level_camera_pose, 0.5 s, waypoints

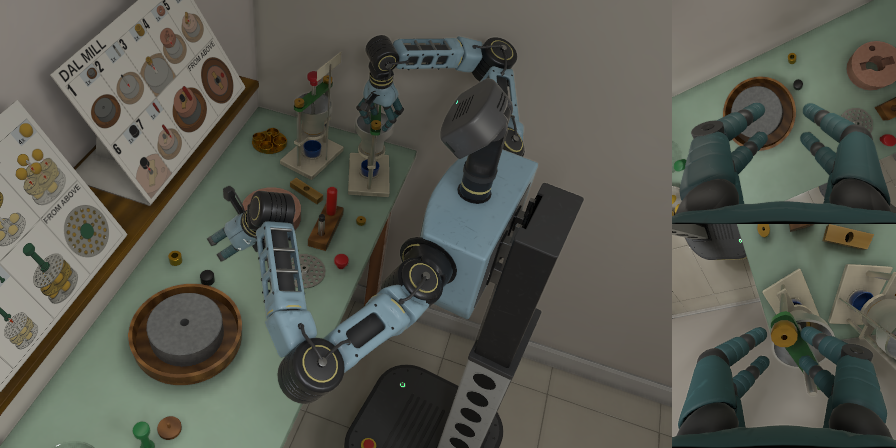R 166 1124 1418, 7 99 13, -86 -1 52, 34, tips 18 -25 131, 19 25 131, -19 25 131, -19 -25 131. L -176 1086 938, -44 83 34, 71 10 70, 39, tips 18 27 131, 19 -28 131, -19 -27 131, -19 27 131. Base. Camera 1386, 3 73 68, 100 -4 0
R541781605507599513414499552034t500500500i500500500m500500500r500500500 L456772484456583534571510570039t500500500i500500500m500500500r500500500 B500500500

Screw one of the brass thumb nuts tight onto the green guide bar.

R539781605499599515400499500009t500509500i500492500m500493500r500508500
